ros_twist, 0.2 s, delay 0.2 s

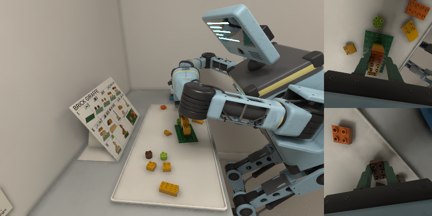R 482 -290 38, 1 0 -100, -52 -86 0, 30. L 437 -28 101, -1 0 -100, -98 -18 1, 41. Base. Camera 441 766 531, 13 -89 -44, -99 -12 -5

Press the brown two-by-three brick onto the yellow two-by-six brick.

right_twist: {linear: {x: -0.136, y: 0.228, z: 0.069}, angular: {x: 0.03, y: -0.01, z: -0.49}}
right_gripper: {position: 0.020}
left_twist: {linear: {x: 0.040, y: 0.285, z: 0.011}, angular: {x: -0.01, y: 0.00, z: 0.79}}
left_gripper: {position: 0.044}
cmd_vel: {linear: {x: 0.000, y: 0.000}, angular: {z: 0.00}}
